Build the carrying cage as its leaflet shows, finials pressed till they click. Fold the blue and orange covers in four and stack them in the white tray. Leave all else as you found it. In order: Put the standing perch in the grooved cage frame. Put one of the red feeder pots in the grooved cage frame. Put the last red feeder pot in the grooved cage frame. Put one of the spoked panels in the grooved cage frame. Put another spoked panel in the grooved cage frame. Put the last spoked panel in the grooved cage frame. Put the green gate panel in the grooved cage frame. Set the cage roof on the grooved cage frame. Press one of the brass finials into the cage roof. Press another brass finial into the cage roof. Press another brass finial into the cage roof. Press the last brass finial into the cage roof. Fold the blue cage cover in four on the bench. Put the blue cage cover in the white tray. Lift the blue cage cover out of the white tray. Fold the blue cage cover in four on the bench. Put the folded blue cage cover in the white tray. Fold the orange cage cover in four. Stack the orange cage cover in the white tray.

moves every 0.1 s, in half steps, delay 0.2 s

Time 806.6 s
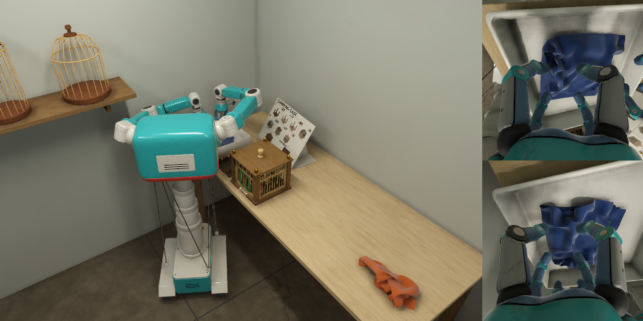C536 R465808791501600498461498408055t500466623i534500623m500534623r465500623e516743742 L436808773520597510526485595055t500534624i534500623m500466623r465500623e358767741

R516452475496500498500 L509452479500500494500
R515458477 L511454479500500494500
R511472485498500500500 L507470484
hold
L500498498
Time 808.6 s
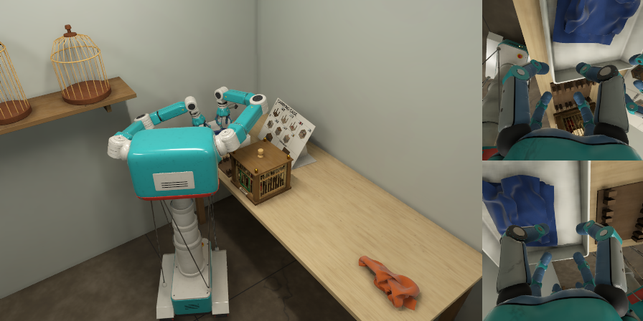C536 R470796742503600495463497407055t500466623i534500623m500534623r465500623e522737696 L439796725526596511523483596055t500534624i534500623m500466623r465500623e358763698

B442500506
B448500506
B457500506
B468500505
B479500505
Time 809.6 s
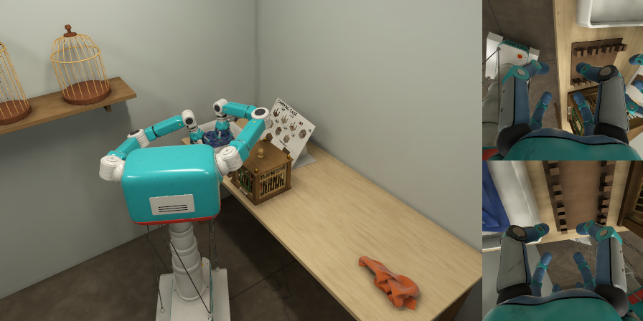C536 R470797710503600495465497406055t500466623i534500623m500534623r465500623e523737664 L440797691526596511521483596055t500534624i534500623m500466623r465500623e359763662

hold
hold
hold
hold
R500496498 L500496498 B500500500
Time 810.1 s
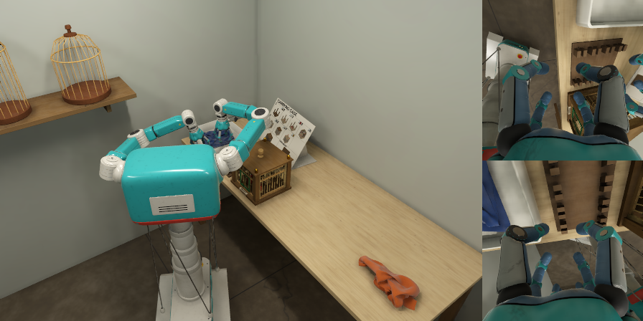C536 R470796710503600496465497406055t500466623i534500623m500534623r465500623e523737664 L440797691526596511521483596055t500534624i534500623m500466623r465500623e359763662

R500490498e500498500 L500490498e498488500
R500478498e502492500 L500478498e496468502
R500464498e500480500 L500464498e496452500
R500454498e500470500 L500454498e496442500
R500446498e500464498 L500446498e496438500
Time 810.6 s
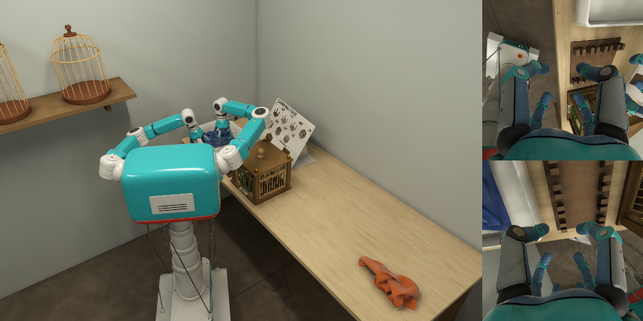C536 R470792710503600496465497406055t500466623i534500623m500534623r465500623e523735664 L440792691526596511521483596055t500534624i534500623m500466623r465500623e358757662

R500450498e500468500 L500450498e498446500
R500456498e500468500 L500456498e498452498
R498456498e500464500 L500454498e498450498
R500454498e500462500 L500454498e498448498
R500450498e500460500 L500452498e498446498
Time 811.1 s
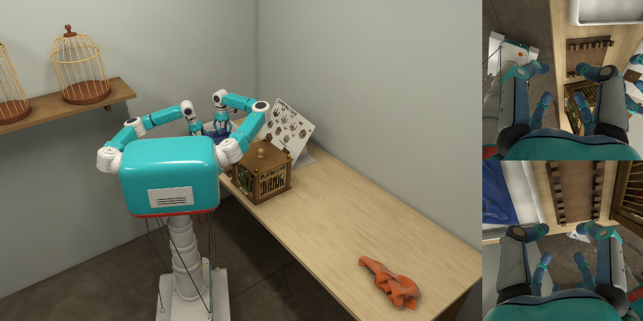C536 R470780710503600496465497406055t500466623i534500623m500534623r465500623e523725664 L440780691526596511521483596055t500534624i534500623m500466623r465500623e358742662

R500452498e500460500 L500452498e498446500
R500454498e500460500 L500452498e498448500
R500454498e500462500 L500452498e498448500
R500456498e500464500 L500456498e498452500
R500458498e500466500 L500458498e498454500
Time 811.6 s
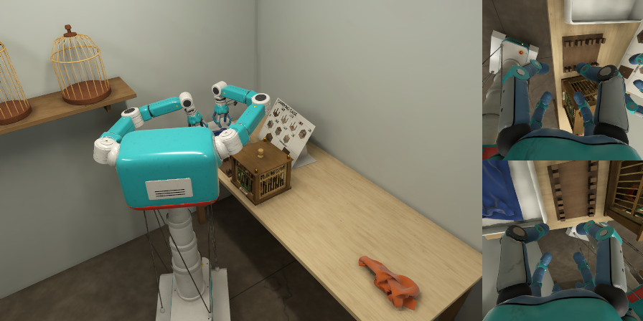C536 R470768710503600496465497406055t500466623i534500623m500534623r465500623e523714664 L440768691526596511521483596055t500534624i534500623m500466623r465500623e358727661

R500460498e500468500 L500462498e498456500
R500462498e500470500 L500462498e498458500
R500466498e500474500 L500464498e500460498
R500472498e500476502 L500472498e498462500
L500484498e498474500
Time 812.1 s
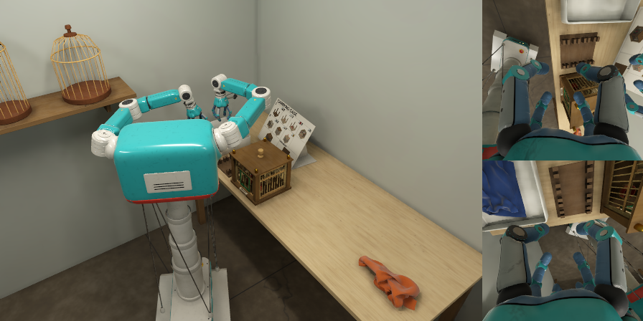C536 R470758710503600496465497406055t500466623i534500623m500534623r465500623e523706664 L440758691525596511521483596055t500534624i534500623m500466623r465500623e357716661

Le498490500
hold
L500496498
hold
hold
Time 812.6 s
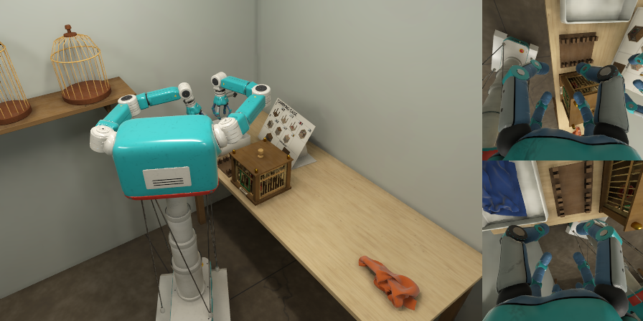C536 R470757710503600495465497406055t500466623i534500623m500534623r465500623e523704664 L440757691525596511521483596055t500534624i534500623m500466623r465500623e357712661

B497500505
B491500515
B484500529
R499492492 B476500542
R498494494 L498494494 B470501554
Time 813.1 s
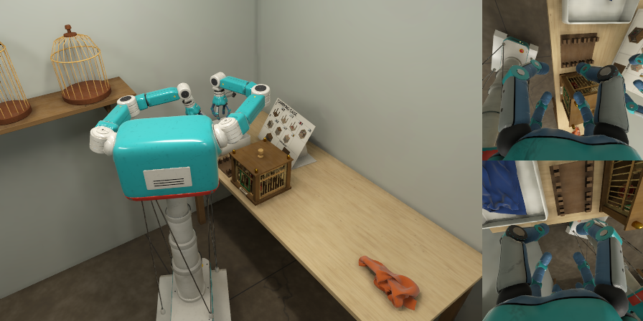C536 R466757708503600495468497405055t500466623i534500623m500534623r465500623e521704664 L437757689525596512518483597055t500534624i534500623m500466623r465500623e355712656

R498496496 B464501567
R498498500 B459501580
L498498498 B456502590
R498496498 B455503598
L498498500 B454504603
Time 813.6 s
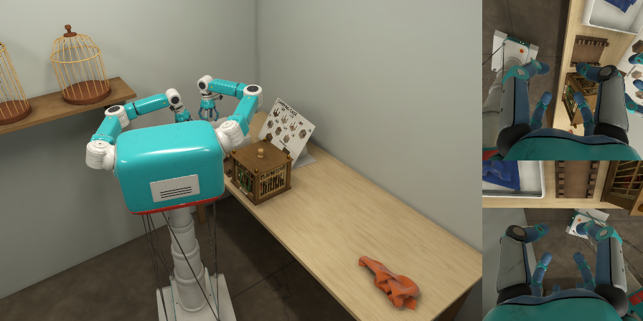C536 R447756696504600496486497401055t500466623i534500623m500534623r465500623e509704663 L422756671522596517500483599055t500534624i534500623m500466623r465500623e348712625

R498498502500498500500 B453505604
B454507601
B458510593
R504498500 B463512586
B468514577
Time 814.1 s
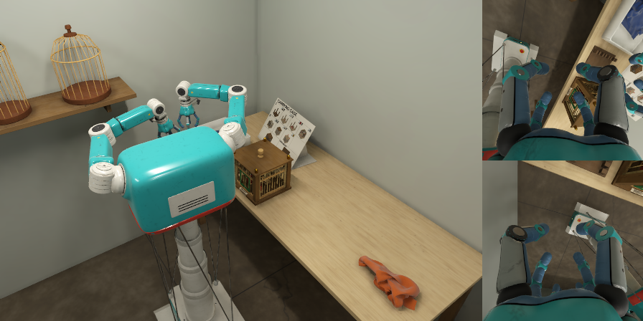C536 R421756677504600498515497401055t500466623i534500623m500534623r465500623e490704663 L404756646517596522473483595055t500534624i534500623m500466623r465500623e345712584

B475515569
L502498500 B483517556
R502498502500502500500 B491518543
B493519530
R500498500 L498498502 B489520517
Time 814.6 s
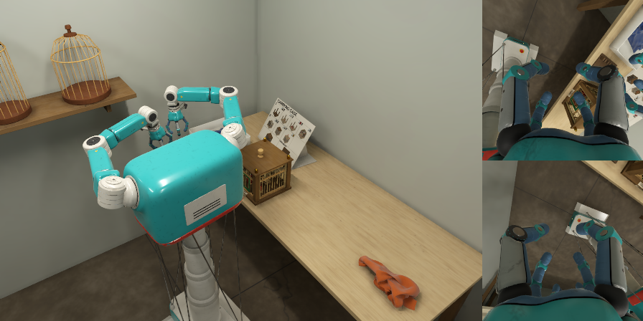C536 R410756667505600498526497404055t500466623i534500623m500534623r465500623e480704662 L397756635514596524461483590055t500534624i534500623m500466623r465500623e347712563

B480519515
R513492491 B471518522
B463517524
B456516524
B449515524
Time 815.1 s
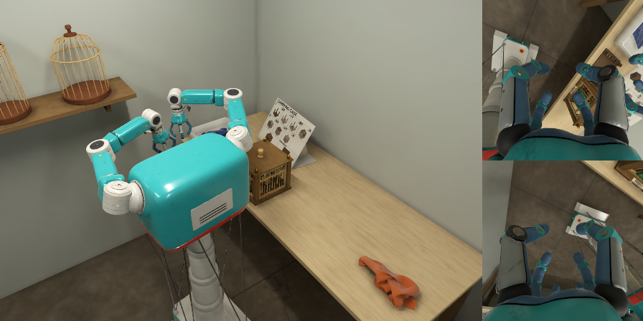C536 R421756657505600498525497403055t500466623i534500623m500534623r465500623e490704651 L407756625514596524462483591055t500534624i534500623m500466623r465500623e356712553

B442513525
B437512525
B434511525
B433509525
B432508526
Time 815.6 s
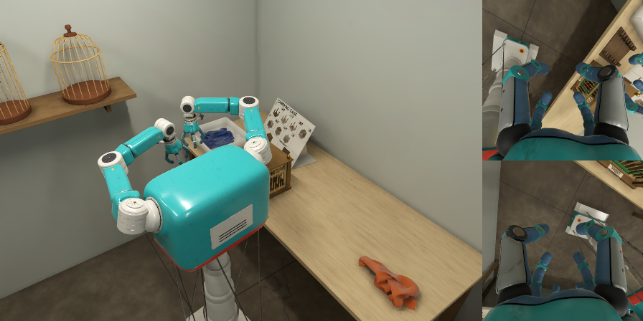C536 R442756633505600498525497403055t500466623i534500623m500534623r465500623e511704626 L427756600514596524462483591055t500534624i534500623m500466623r465500623e377712529

B433507526
B435506526
B440505526
L502498500 B446504526
B452503526
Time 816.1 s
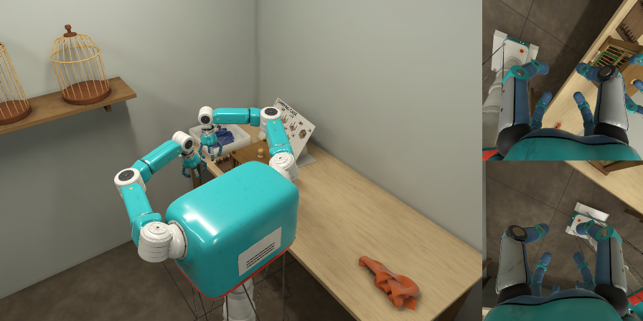C536 R464756605505600498525497403055t500466623i534500623m500534623r465500623e534704599 L450756573514596524462483591055t500534624i534500623m500466623r465500623e399712502

R500498502 B460502524
B468502522
B478502520
B488502519
B497502513
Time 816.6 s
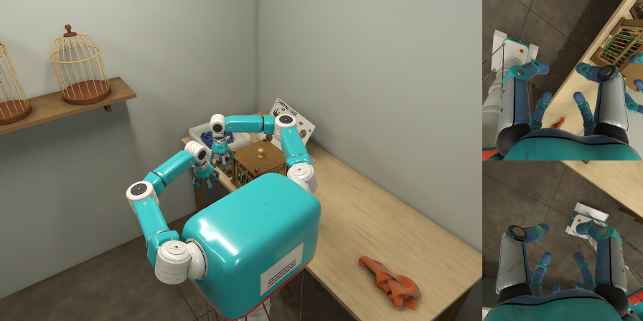C536 R475756589505600498527497404055t500466623i534500623m500534623r465500623e544704585 L462756557513596525460483590055t500534624i534500623m500466623r465500623e412712485

R498500502 L498500504 B500503502
B501503488
B501503476
R506496496 B501503465
B501502458
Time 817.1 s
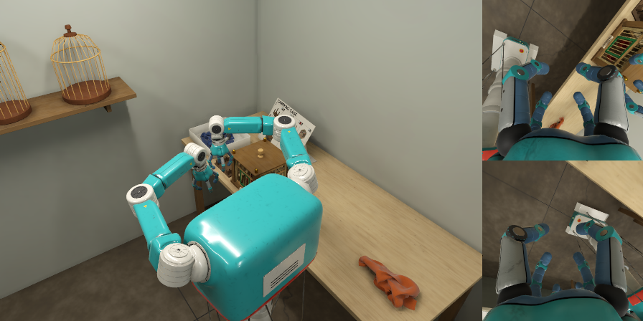C536 R476756590505600498526497404055t500466623i534500623m500534623r465500623e546704584 L463756557514596524461483590055t500534624i534500623m500466623r465500623e413712485

B501501451
L502498502 B501499445
R504496498 B501497441
B501495437
B501493431
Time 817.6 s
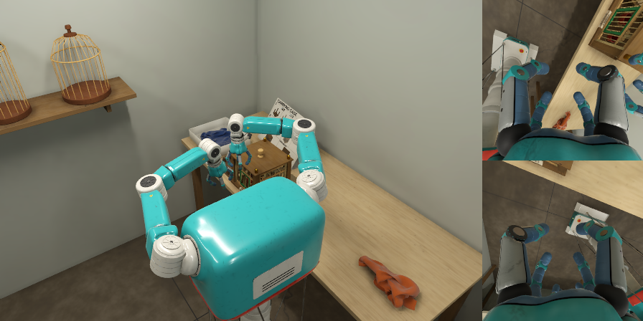C536 R500756592504600497508497400055t500466623i534500623m500534623r465500623e567704574 L481756563518596521478483596055t500534624i534500623m500466623r465500623e419712501

R500498500 B501491428
L502498498 B501488425
B501486424
B501483423
R500498498 B501480420
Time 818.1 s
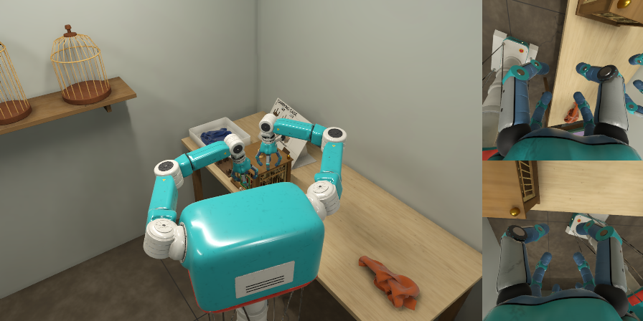C536 R539756587503600496478497403055t500466623i534500623m500534623r465500623e595704552 L512756565524596515508483598055t500534624i534500623m500466623r465500623e432712522

B502477419
L502498500 B503474417
B505471421
R502498500 B505468434
B505465443
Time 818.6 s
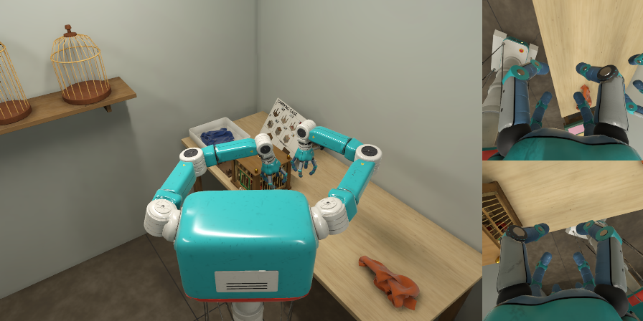C536 R575756571502600495449497414055t500466623i534500623m500534623r465500623e619704517 L542756558527596507537483591055t500534624i534500623m500466623r465500623e456712543

B504463443
B504460447
L502498498 B503457457
L498498500 B503455462
B502453469
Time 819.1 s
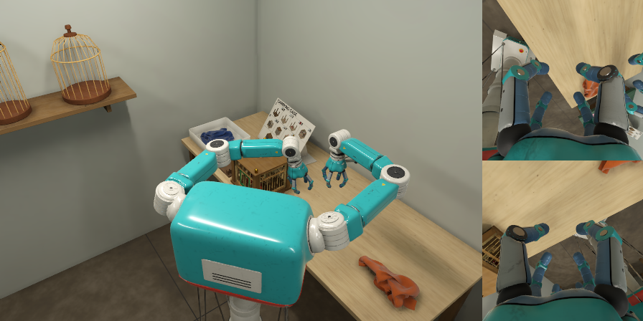C536 R601757551501600495429497430055t500466623i534500623m500534623r465500623e629704487 L566756547528596500560483578055t500534624i534500623m500466623r465500623e478712555

B502451476
R500498500 B501449481
B501448488
B500447492
R496494498 L496496498 B499446497
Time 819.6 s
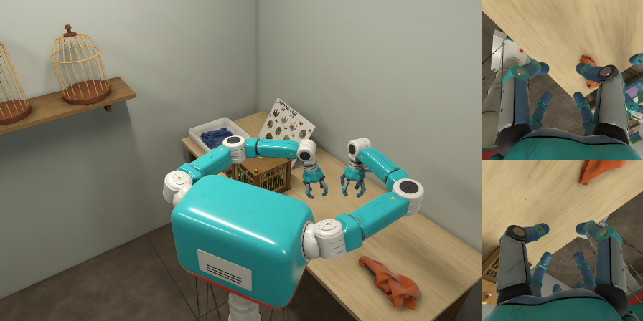C536 R613757538500600495419497442055t500466623i534500623m500534623r465500623e631704472 L578757539528596495571483568055t500534624i534500623m500466623r465500623e491712560

B499445505
B500446496
B504446484
B509444481
R504502502 L504500502 B514443474
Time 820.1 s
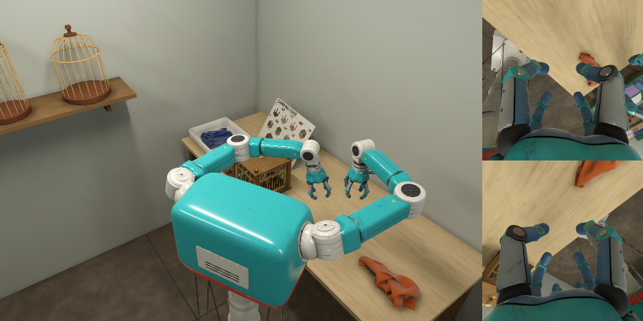C536 R618756532500600495415497447055t500466623i534500623m500534623r465500623e632704466 L583756536527596494575483564055t500534624i534500623m500466623r465500623e498712562

B518442463
B522441456
B524439452
R502498498 L502498500 B525436448
B525434448
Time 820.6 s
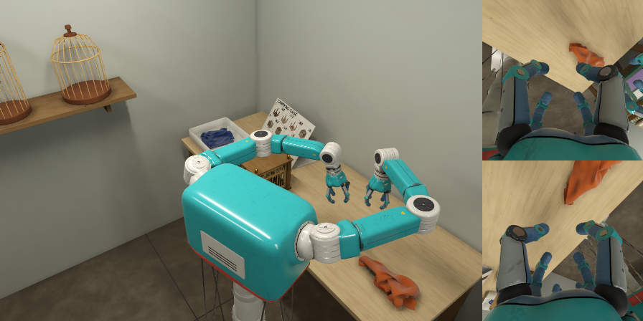C536 R636756518499600495406497465055t500466623i534500623m500534623r465500623e636704449 L602756529525596488586483548055t500534624i534500623m500466623r465500623e525712571

B525432452
B523430459
B519428467
B514426478
B510424491
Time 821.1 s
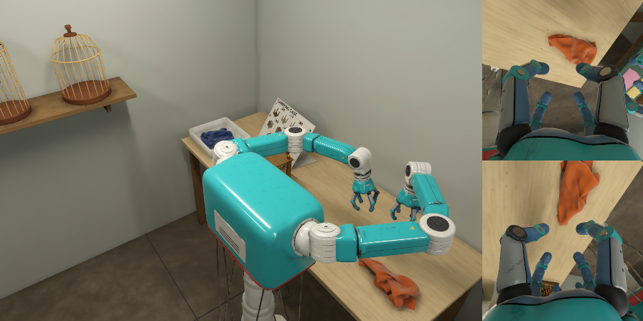C536 R654757498497600496401497489055t500466623i534500623m500534623r465500623e637704429 L624757516522596483595483525055t500534624i534500623m500466623r465500623e559712576

R494496500 B505422506
hold
L494496502
hold
hold
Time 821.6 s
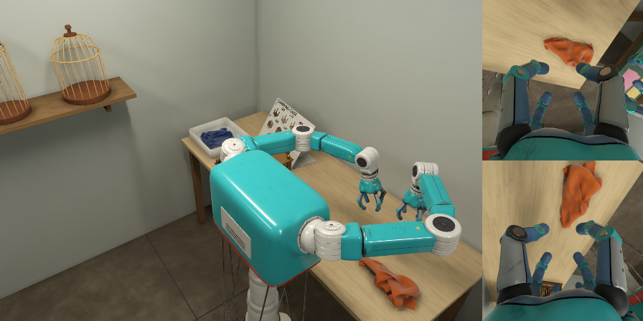C536 R655756503497600495401497486055t500466623i534500623m500534623r465500623e641704434 L625757520522596483595483527055t500534624i534500623m500466623r465500623e560712578

L503498492
hold
hold
R497496508
L494496504
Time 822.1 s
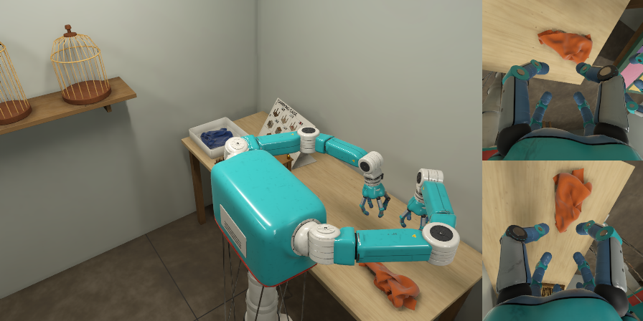C536 R657757494497600496400497492055t500466623i534500623m500534623r465500623e638704427 L628757514521596482596483522055t500534624i534500623m500466623r465500623e565712576

L494496494
R505508486502494498500t500493500i507500500m500508500r493500500 L500508494500492500500t500507499i507500500m500492500r493500500 B502500499
R517530481504482498500 L500530502494480500500
R524544494502472496500t500494500 L493546522490468499500t500506500
R523544489504468494500 L491550519490464499500m500497500
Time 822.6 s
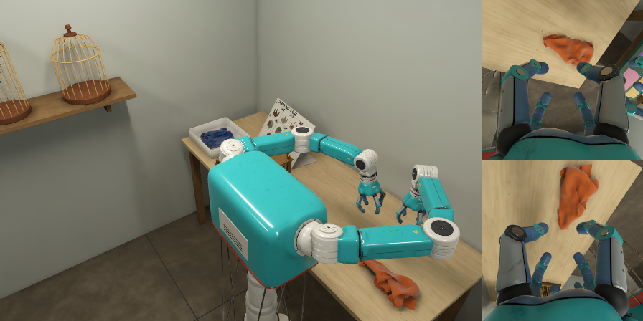C536 R657759498498600496402498482064t500461623i538500623m500539623r461500623e640705430 L625759517523596483593483533065t500539623i538500623m500461623r461500623e560714578

R524544467504470494500i502500500 L492548497490468499500i502500500
R523542459504472494500 L493548492490468499500
R522544469504474494500 L494552498490468499500
R524546471504474494500 L496552498488470499500
R522548471504474494500 L496554496488470499500
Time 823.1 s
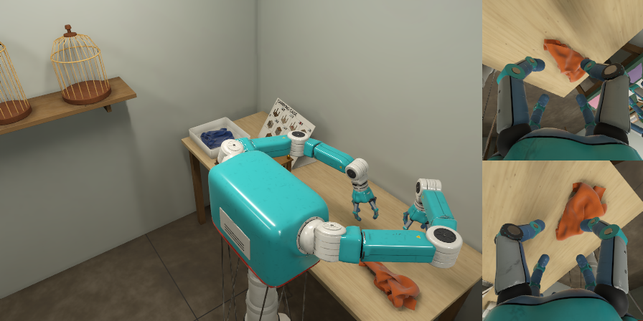C536 R664772494503600501411503455069t500459623i541500623m500541623r459500623e640711425 L624773521530594482577487562070t500542623i541500623m500459623r459500623e557724583

R520546471504474494500 L494554494490468499500
R520546475502474494500 L494556496488468499500
R519546477500474496500 L496558500486470499500
R519548479498474496500 L498560500484470499500
R519548481498476496500 L496558498484470499500
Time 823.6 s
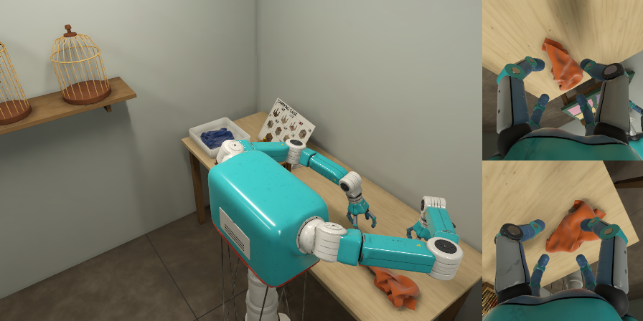C536 R670785487506600504425508435069t500459623i542500623m500542623r459500623e639717419 L623789520535592481556496583070t500542623i542500623m500459623r459500623e554735583

R517548483500476496500 L496560496484472499500
R515550483500476496500 L496562496482472499500
R515550483498474496500 L496564496482470499500
R517550483498474496500 L498564496484470499500
R513538487500480498500 L498548496488476499500
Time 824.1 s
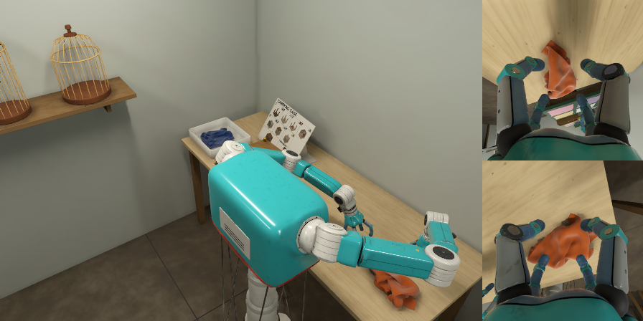C536 R675800483508600505442509419069t500459623i542500623m500542623r459500623e639723419 L623806519542588477532510594070t500542623i542500623m500459623r459500623e548749582

L498522496
hold
R498496500500500498500
hold
hold
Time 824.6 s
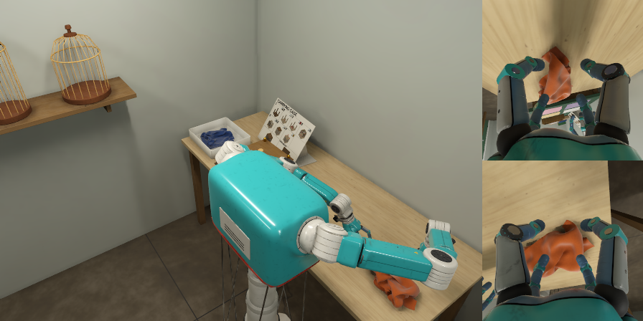C536 R677805481509599506450510414069t500459623i542500623m500542623r459500623e638726419 L623812519544586477522515596070t500542623i542500623m500459623r459500623e546755579

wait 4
L500496500
hold
hold
hold
L498498498 B500500499
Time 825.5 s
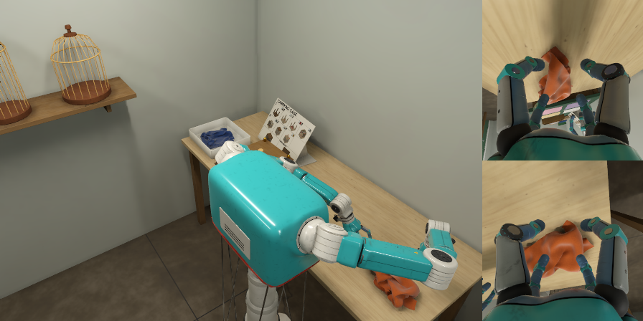C536 R677805481509599506450510414069t500459623i542500623m500542623r459500623e638726419 L624812519544586477522515596070t500542623i542500623m500459623r459500623e546754580

R496498502 L496498500 B501500497
R496498504 L494498502500498498500 B502500493
R494498506500498500500 L492498503 B503500490
R492496505 L490498501500498500500 B503499487
R491496511500496500500 L488496503500496500500 B504499485
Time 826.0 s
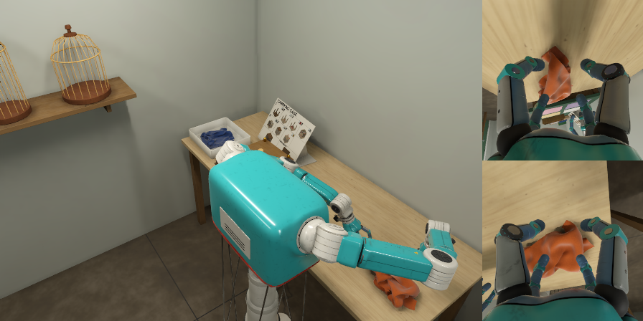C536 R677805481509599506449510414069t500459623i542500623m500542623r459500623e638726418 L624812518545586476522515596070t500542623i542500623m500459623r459500623e547755581

R493496518500496500500 L485496509500496500500 B505498483
R494498524500494500500 L485498515500494500500 B506497481
R492498528500494500500 L485498517500492500500 B506497480
R492496532500492500500 L481496517500492500500 B506496481
R492494536500492500500 L479496521500492500500 B506495480
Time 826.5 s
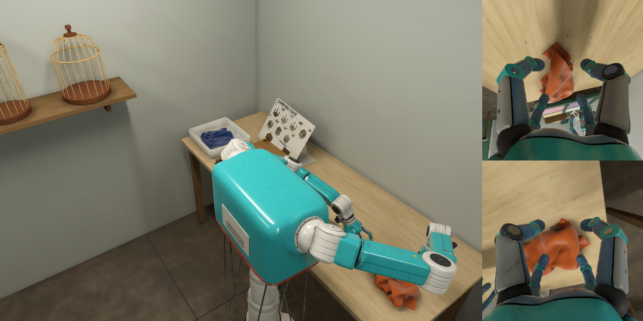C536 R676805476509599506447509416069t500459623i542500623m500542623r459500623e635727415 L624812516544586475525515596070t500542623i542500623m500459623r459500623e553756584

R492496538500490500500 L479498521500492500500 B506494479
R492498538500490500500 L481498521500492500500 B507493479
R492498536500492500500 L481498519500492500500e489502521 B507492480
R494498536500492498500 L483498521500492500500 B506491482
R493496540500492498500 L483498523500492500500 B506490483
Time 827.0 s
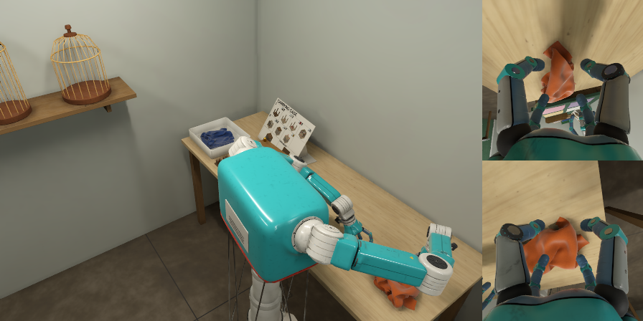C536 R676805476509599506447509416069t500459623i542500623m500542623r459500623e633728415 L624812515544586474526515595070t500542623i542500623m500459623r459500623e560758589

R494496534500492500500 L481496519500492500500 B506489483
R496496528500492500500 L485496515500492500500 B505489485
R496498528500494500500 L489498515500492500500 B505488487
R494496524500496500500 L489496513 B505487488
R497496518500496500500 L489496509502496500500 B504487492
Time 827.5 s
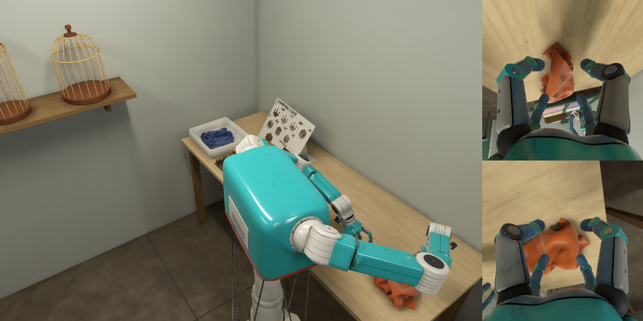C536 R676805478509599506448509415069t500459623i542500623m500542623r459500623e632729418 L624812517544586475524515596070t500542623i542500623m500459623r459500623e564760593

R499496516500496500500 L493498510502496500500
R499498514500496500500 L496498508
R499498508 L498498506500498500500
L498498502
R500496500
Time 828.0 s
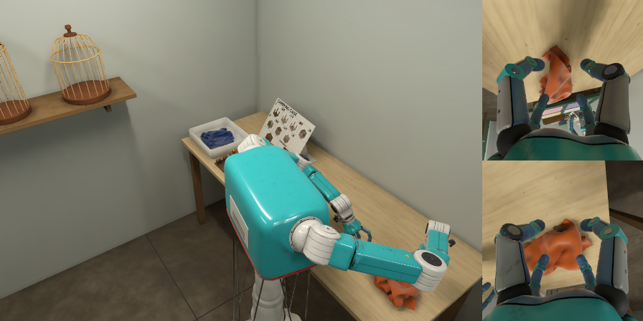C536 R676805481508599506450509414069t500459623i542500623m500542623r459500623e632730421 L623812518545586477522515596070t500542623i542500623m500459623r459500623e564760595

R498496502
hold
R498496504 L498498502
hold
R500498502
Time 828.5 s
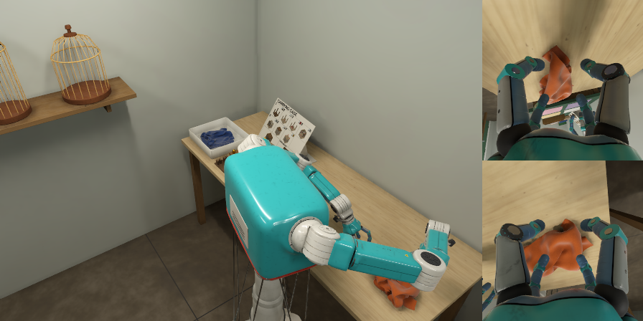C536 R676805480509599506449509414069t500459623i542500623m500542623r459500623e632730421 L623812518545586477522515596070t500542623i542500623m500459623r459500623e564760595

L498496500
R492490494504504500500 L502506496504502504500t500492500i493500500m500508500r508500500 B500500500
R481476479512512505500 L511524487511506515500t500488500i488500500m500512500r512500500
R472466464516520507500 L515534477516510525500t500487500i488500500m500512500r512500500
R472464466518522507500 L519538481518512527500t500496499i496500499m500505499r505500499
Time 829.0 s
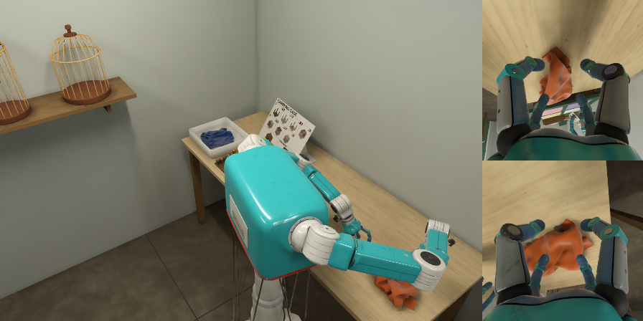C536 R675804480508599507447511416069t500459623i542500623m500542623r459500623e630729416 L623814518542588478523514596063t500538624i539500623m500462623r462500623e566759591

R476464472520522507500 L517538487516510527500t500489497i486500496m500515496r515500496
R472462472520520507500 L511534489516510527500t500498499i498500499m500503499r502500499
R470462468517520509500 L507528488515510523500t500491497i488500497m500512496r512500496
R470462468517520511500 L505526488511508515500t500503501i503500502m500496502r496500502
R472460470517520511500 L504528494507506510500i503500502
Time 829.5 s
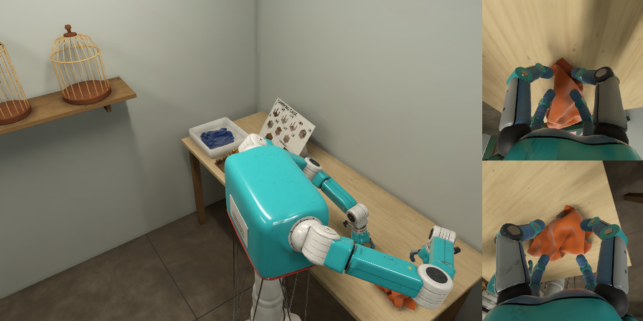C536 R668794472505597523431520430069t500459623i542500623m500542623r459500623e626725399 L627825514517598490531505595036t500525622i525500621m500476621r476500621e574755574

R472462472517520511500 L502526496505504508500
R472460472517520511500 L502522494505504508500t500502501
R472460470517520511500 L500520494505504508500
R476466474513518509500 L500514496504504506500
R487482487
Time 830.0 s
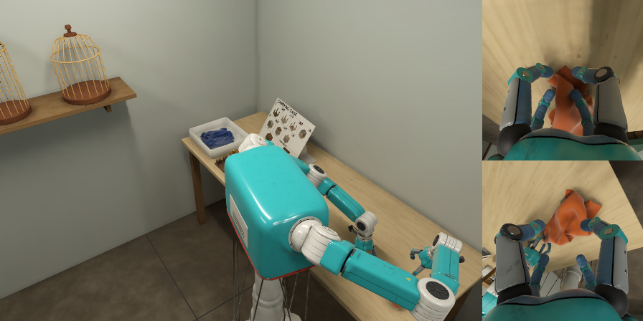C536 R661784464501593537417521449069t500459623i542500623m500542623r459500623e618720385 L628832512506600495535502594042t500528623i528500623m500473623r473500623e575755562

R496494498502502502500
R498498500 L500498502
L500498500
L498498498
hold
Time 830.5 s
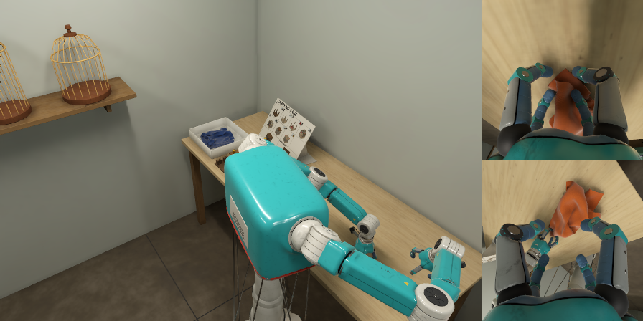C536 R659781462500591541413521455069t500459623i542500623m500542623r459500623e616719383 L629834512504600496536502593042t500528623i528500623m500472623r472500623e575755560

hold
L498500500
L498504500
L498508500
L500510498
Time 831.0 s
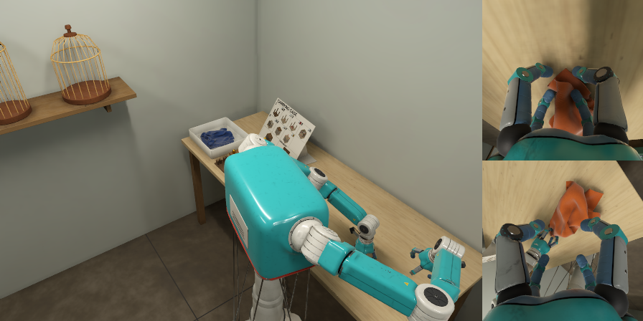C536 R659782462500591541413521455069t500459623i542500623m500542623r459500623e616719383 L629834512504600496536502593042t500528623i528500623m500472623r472500623e575756559

L500508498
hold
R500498498 L498504500
L498502500i499500501
hold
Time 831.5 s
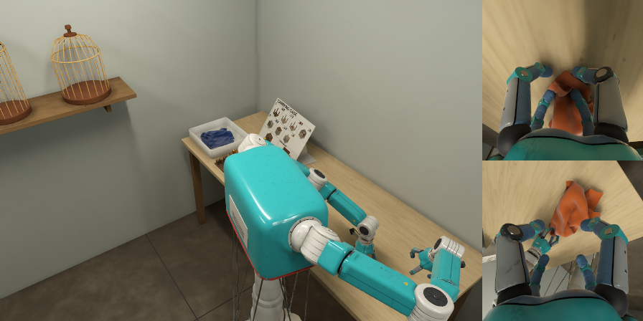C536 R659781462500591541413521455069t500459623i542500623m500542623r459500623e616719383 L629835512504600497536502593042t500528623i528500622m500472623r473500623e575756558

Lr498500501
L498502500i499500501
R500498500 L498500500
hold
hold
